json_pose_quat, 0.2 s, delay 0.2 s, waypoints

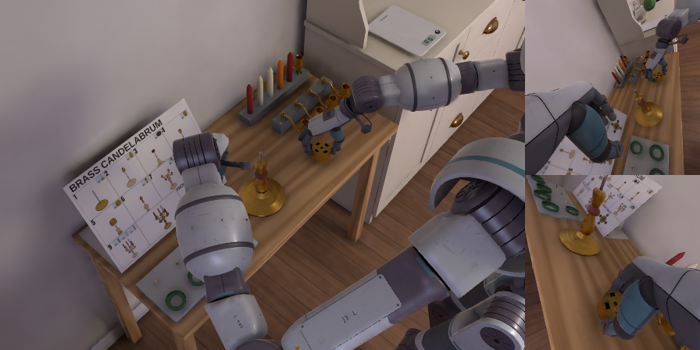R 611 -134 29, -1 1 -100, 79 61 -1, 51, tips 21 21 153, 29 93 155, 5 91 154. L 616 291 309, 0 -1 -100, -65 76 0, 44, tips 21 -26 153, 30 -90 154, 6 -90 154. Base. Camera -68 888 1485, 41 -45 -79, -75 -67 -1
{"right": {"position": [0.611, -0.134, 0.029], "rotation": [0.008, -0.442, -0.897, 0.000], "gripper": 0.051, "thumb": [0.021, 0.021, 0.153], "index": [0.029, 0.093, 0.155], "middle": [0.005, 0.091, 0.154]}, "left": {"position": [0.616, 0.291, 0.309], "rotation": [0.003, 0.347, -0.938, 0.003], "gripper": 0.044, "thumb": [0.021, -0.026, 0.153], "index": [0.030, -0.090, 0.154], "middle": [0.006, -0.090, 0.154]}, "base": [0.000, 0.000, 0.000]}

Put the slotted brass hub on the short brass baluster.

{"right": {"position": [0.626, -0.077, 0.103], "rotation": [0.007, -0.403, -0.915, -0.001], "gripper": 0.037, "thumb": [0.023, 0.047, 0.148], "index": [0.029, 0.074, 0.151], "middle": [0.006, 0.082, 0.152]}, "left": {"position": [0.615, 0.291, 0.309], "rotation": [0.003, 0.350, -0.937, 0.001], "gripper": 0.045}}
